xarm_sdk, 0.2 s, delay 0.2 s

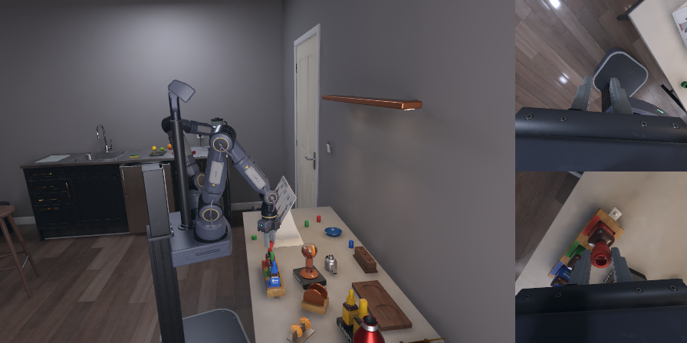R 284 -331 140, -1 0 -100, 87 50 -1, 28. L 240 410 328, 1 0 -100, 50 -87 1, 25. Base. Camera -182 -1501 808, 33 91 -26, 94 -35 -4
right.set_servo_cartesian([284.4, -331.3, 139.6, -179.6, -0.2, 119.8])
right.set_gripper_position(217)
left.set_servo_cartesian([240.3, 410.2, 328.4, 179.7, -0.2, 29.8])
left.set_gripper_position(193)
base.move(0.0, 0.0, 0.0)

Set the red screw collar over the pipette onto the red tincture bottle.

right.set_servo_cartesian([284.1, -331.2, 111.7, -179.7, -0.1, 119.8])
right.set_gripper_position(1)
left.set_servo_cartesian([240.2, 410.2, 328.4, 179.8, -0.3, 29.8])
base.move(-0.1, 0.1, 0.0)
